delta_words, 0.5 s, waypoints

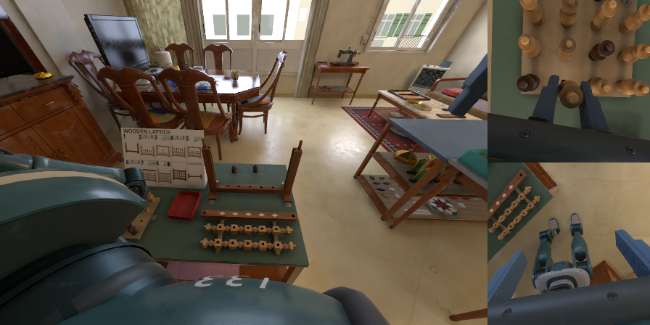R 306 70 156, 0 100 0, 86 0 -52, 110. L -434 560 367, -42 91 8, 20 1 98, 25. Base. Head 31 41. Camera 660, 0 65 76, 100 0 0

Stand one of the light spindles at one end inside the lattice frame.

R right 0 L right 93 up 43 away 33 cw 20 close 11 B500500500 E498500
